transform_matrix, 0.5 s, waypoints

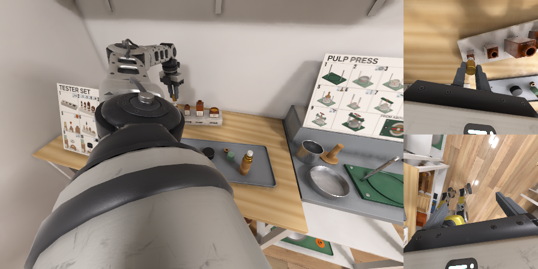R 292 -278 362, 0 0 -100, 0 -100 0, 110. L 190 763 153, 0 0 -100, 63 -78 0, 22. Base. Head 68 43. Camera 71 77 514, 27 67 -69, 93 -38 0
right matrix: 1.000 0.000 0.001 0.292 0.000 -1.000 0.001 -0.278 0.001 -0.001 -1.000 0.362; gripper: 0.110
left matrix: 0.779 0.627 -0.001 0.190 0.627 -0.779 0.001 0.763 -0.001 -0.001 -1.000 0.153; gripper: 0.022
base: 0.000 0.000 0.000
head: 1.186 0.755

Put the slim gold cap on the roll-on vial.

right matrix: 1.000 0.000 0.000 0.292 0.000 -1.000 0.000 -0.278 0.000 0.000 -1.000 0.362
left matrix: 0.780 0.626 -0.001 0.190 0.626 -0.780 0.001 0.765 0.000 -0.002 -1.000 0.128; gripper: 0.000
head: 1.185 0.755
